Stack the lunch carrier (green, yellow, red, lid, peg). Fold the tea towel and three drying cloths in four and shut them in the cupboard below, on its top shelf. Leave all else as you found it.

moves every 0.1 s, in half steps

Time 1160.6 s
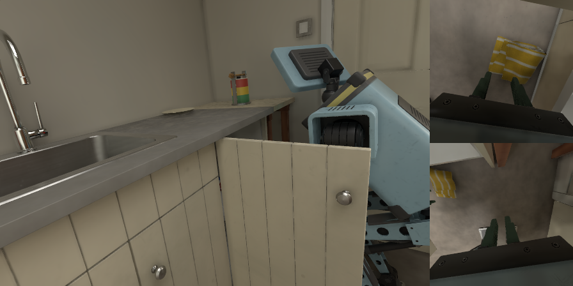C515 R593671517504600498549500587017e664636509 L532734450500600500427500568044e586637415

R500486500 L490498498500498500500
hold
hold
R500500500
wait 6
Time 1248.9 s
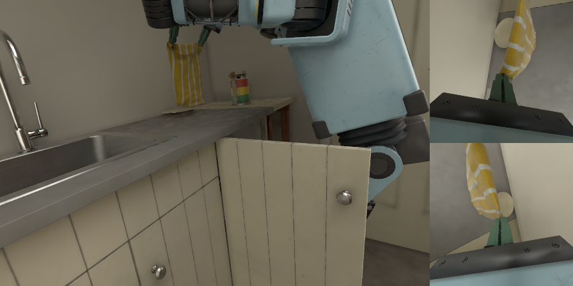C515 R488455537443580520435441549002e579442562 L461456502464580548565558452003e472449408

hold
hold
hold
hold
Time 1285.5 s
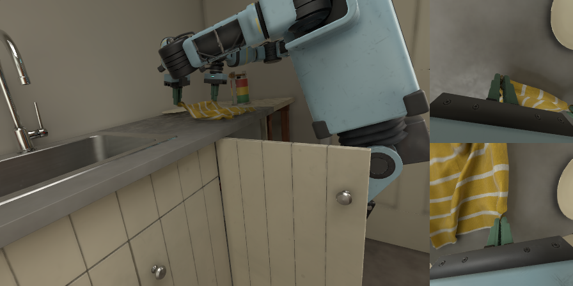C515 R496521536479598496423486562003e579473565 L456518503481597515562500578008e477480420

R515460489508500512500 L520436478
R519456486506498511500e521474513 L524436475502500501500
R521452481505498509500 L527438472503500503500
R525448478504500506500 L532442470503500503500
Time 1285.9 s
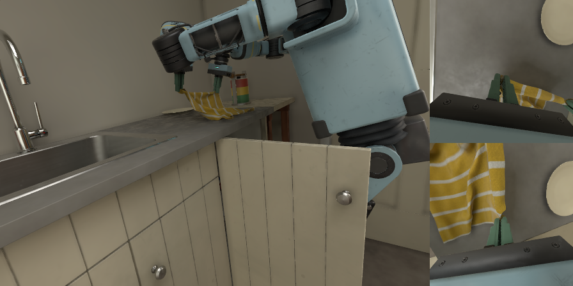C515 R500512533472596500424478561003e583468568 L461506499479596517562500578008e474476416

R527450477503500503500 L535444469501500503500e488472477
R525448476503500503500 L534440471503500503500e485454474
R526448474503500503500 L534440471503500503500e487442470
R528446475503500503500 L535442469503500503500e490434467
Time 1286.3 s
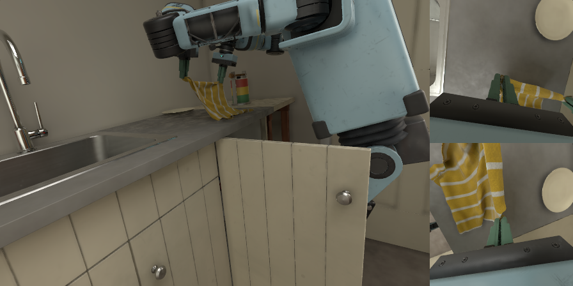C515 R506499527468595503425473560003e585463569 L469491491476595519562500578008e472467410

R527446477505500504500 L535440469503500503500e494432469
R527450477503500503500 L534444471503500503500e497442472
R527450477503500503500 L536444472503500503500e500442474
R528450475505500504500 L537444470503500503500e503442473
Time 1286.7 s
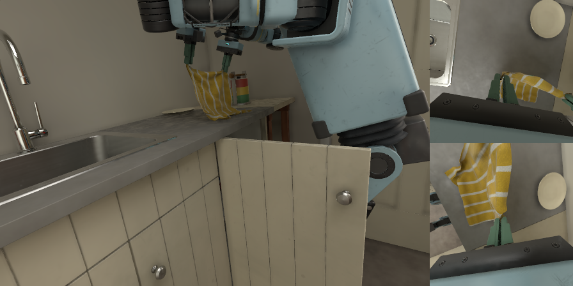C515 R513488522465594506426469559003e587456569 L477479485473594522562500578008e471453403

R529450473505500504500 L538446466505500504500e505442472
R531452472505500504500 L538450466505500504500e505452472
R532452470505500504500 L540450467505500504500e509450473
R531450472504500506500 L539448469502500505500e513444475
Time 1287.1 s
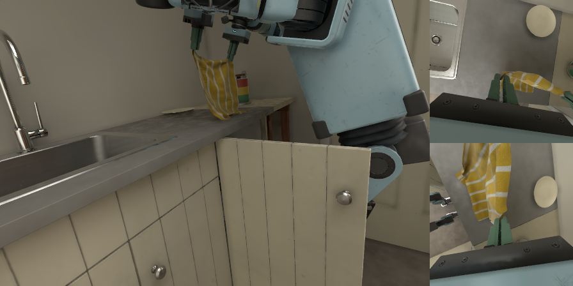C515 R520477516462592509427464558003e587449568 L485467477469592525562500578008e472441397

R531452472502500505500 L538450466502500505500e514450478
R531456472503500503500 L540454467503500503500e514452473
R534460471505500504500e497482497 L540458467503500503500e516454472
R535470469e501470492 L541468465503500503500e514466478
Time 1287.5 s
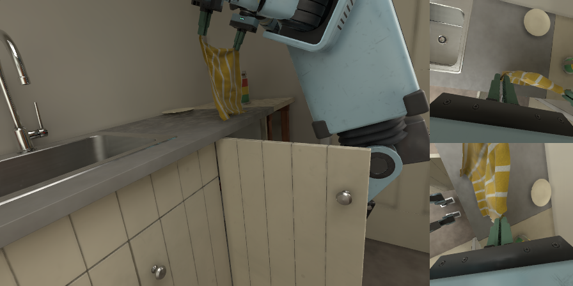C515 R527468510458590511429460557003e587443567 L494457470466590527562500578008e476430392

R535482469 L543480466e508480482
R534492471 L539492469e504488484
R530494476 L533494473e507484488
R522496483 L524496480e507484488
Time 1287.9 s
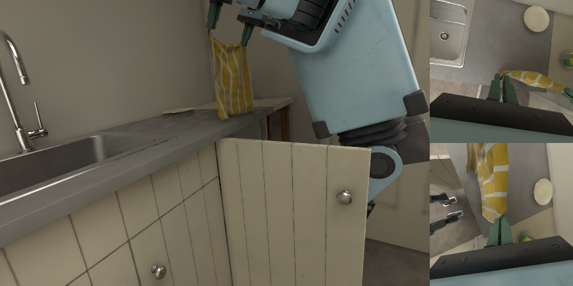C515 R534465504458590512429459557003e587438565 L502455464465590528562500578008e478426388

R513498490 L514498488e505488487
Le502496494
hold
hold
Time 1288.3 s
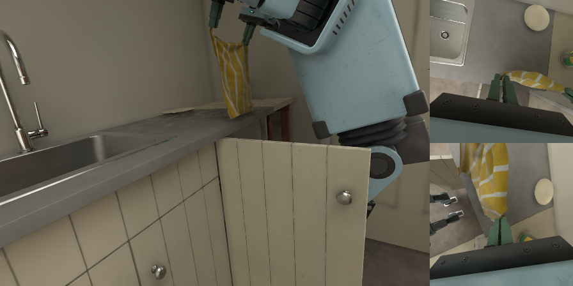C515 R535465503458590512429460557003e587437565 L503455463466590527562500578008e479424387

hold
hold
hold
R500500500
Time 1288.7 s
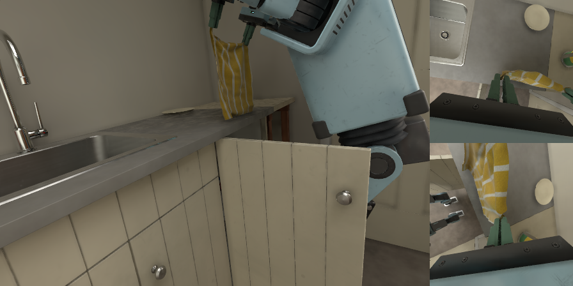C515 R535466503458590512429460557003e587437565 L503455463466590527562500578008e479425387

hold
hold
hold
hold
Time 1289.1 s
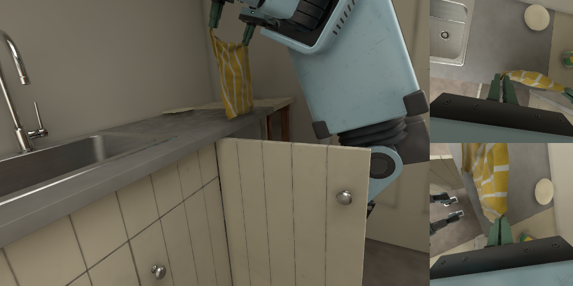C515 R535466503458590512429460557003e587437565 L503455463466590527562500578008e479425387

hold
hold
hold
hold
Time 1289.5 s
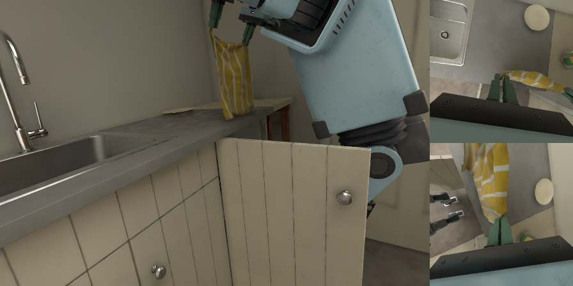C515 R535466503458590512429460557003e587437565 L503455463466590527562500578008e479425387

hold
hold
hold
hold
hold
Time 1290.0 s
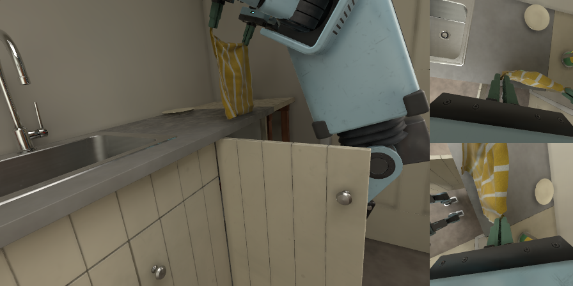C515 R535466503458590512429460557003e587437565 L503455463466590527562500578008e479425387

hold
hold
hold
hold
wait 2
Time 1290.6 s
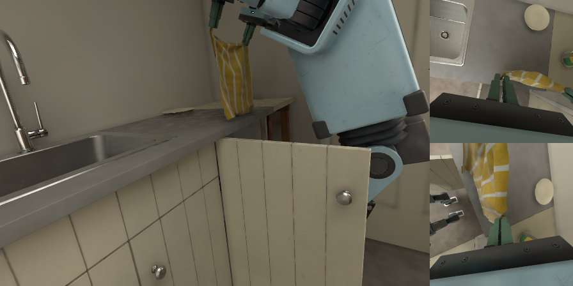C515 R535466503458590512429460557003e587437565 L503455463466590527562500578008e479425387

hold
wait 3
R502502496 L503502497498504499500
R505504493498500499500 L507506494496506498500
R514510488497500497500 L514512488494512499500
